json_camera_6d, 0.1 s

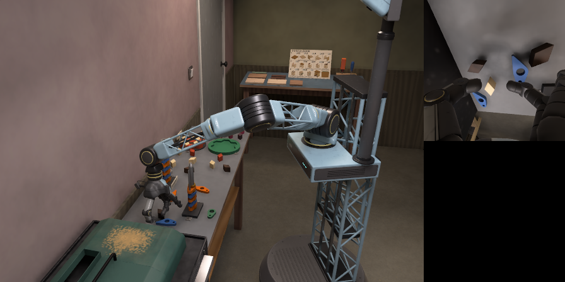R -226 327 1524, 6 97 22, 45 -22 87, 47, tips 0 -36 158, 30 125 157, 0 34 161, -30 125 156. Base. Camera 1017, -2 -90 -43
{"arm": {"position": [-0.226, 0.327, 1.524], "rotation": [-0.891, -0.051, 0.450, 0.450, -0.221, 0.865], "gripper": 0.047, "thumb": [0.000, -0.036, 0.158], "index": [0.030, 0.125, 0.157], "middle": [0.000, 0.034, 0.161], "ring": [-0.030, 0.125, 0.156]}, "base": [0.000, 0.000, 0.000]}

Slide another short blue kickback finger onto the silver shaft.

{"arm": {"position": [-0.209, 0.335, 1.565], "rotation": [-0.971, -0.037, 0.236, 0.232, -0.376, 0.897], "gripper": 0.047, "thumb": [0.000, -0.037, 0.159], "index": [0.030, 0.124, 0.157], "middle": [0.000, 0.034, 0.160], "ring": [-0.030, 0.125, 0.156]}, "base": [0.000, 0.000, 0.000]}
